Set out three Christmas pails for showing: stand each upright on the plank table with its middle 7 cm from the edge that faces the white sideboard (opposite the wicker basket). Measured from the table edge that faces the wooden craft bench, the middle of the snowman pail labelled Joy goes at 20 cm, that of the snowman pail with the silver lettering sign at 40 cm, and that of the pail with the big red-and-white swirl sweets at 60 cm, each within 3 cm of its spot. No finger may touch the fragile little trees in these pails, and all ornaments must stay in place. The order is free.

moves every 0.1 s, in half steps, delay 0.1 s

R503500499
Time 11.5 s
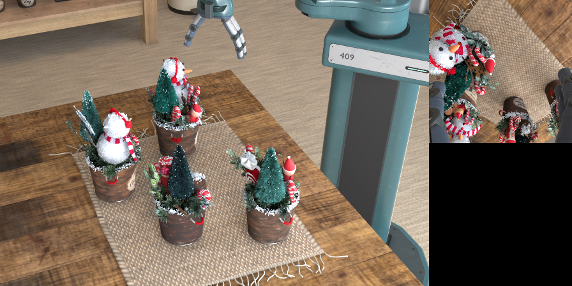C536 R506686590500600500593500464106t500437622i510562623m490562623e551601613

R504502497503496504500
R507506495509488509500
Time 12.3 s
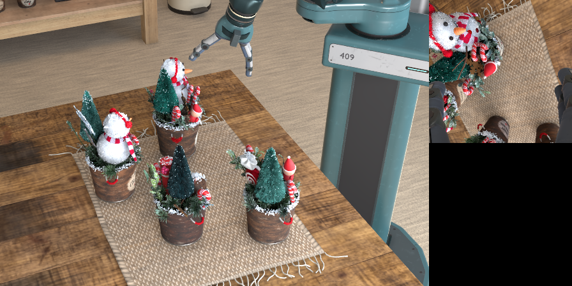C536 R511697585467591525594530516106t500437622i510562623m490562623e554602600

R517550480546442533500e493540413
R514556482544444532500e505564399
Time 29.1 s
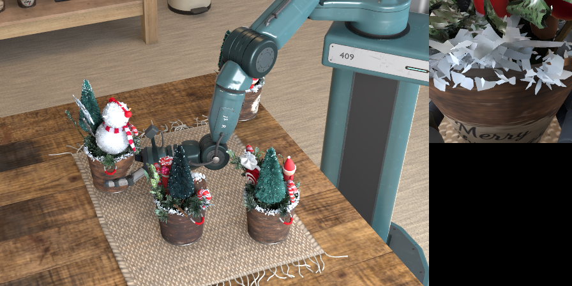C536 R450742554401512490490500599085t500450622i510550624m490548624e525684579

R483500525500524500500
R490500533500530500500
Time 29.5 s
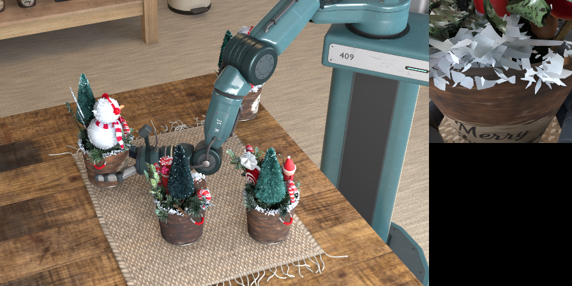C536 R447743562401512511511500599085t500450622i510550624m490548624e525687576

R549496557500530500500
R567494557500522500500
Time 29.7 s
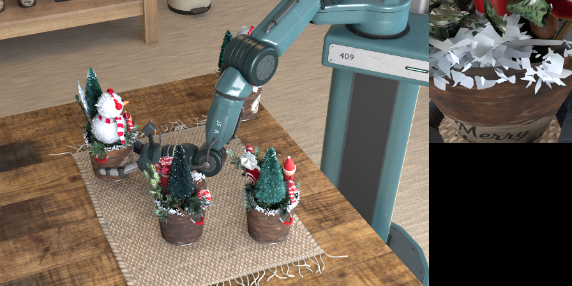C536 R452743568403512522522500597085t500450622i510550624m490548623e526684574

R582494551500514500500
R592494541500508500500
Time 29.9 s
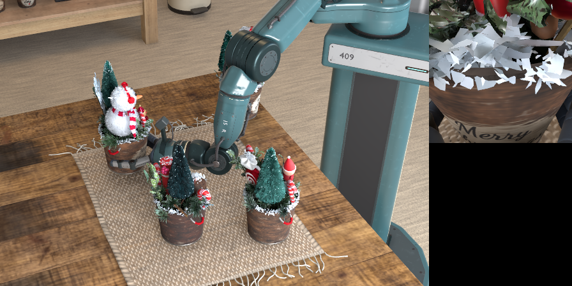C536 R458742573404512526527500596085t500450622i510550624m490548623e526682573

R597496530
R598498519e548492468
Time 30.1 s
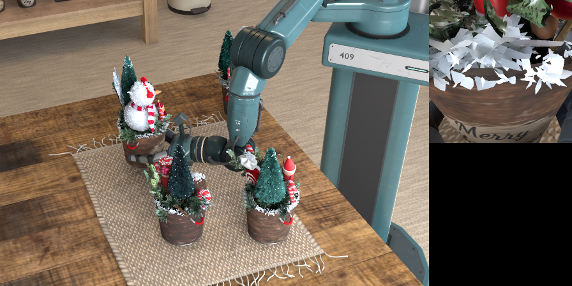C536 R471742577405513528529500596085t500450622i510550624m490548624e531678569

R600498511
R601498505
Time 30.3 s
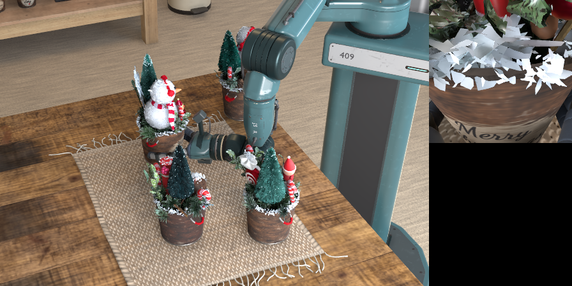C536 R479742578405513528529500596085t500450622i510550624m490548623e534678567

R601496500
R601496500
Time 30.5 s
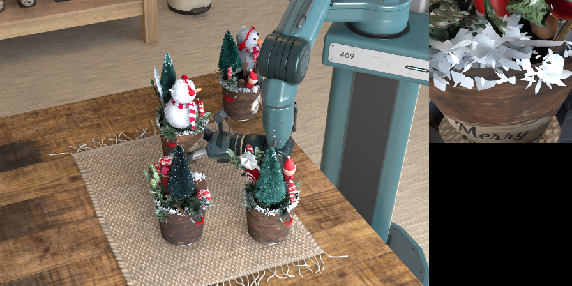C536 R493742579405512528529500596085t500450622i510550624m490548624e546677559

R601498500
R601498500e613506459
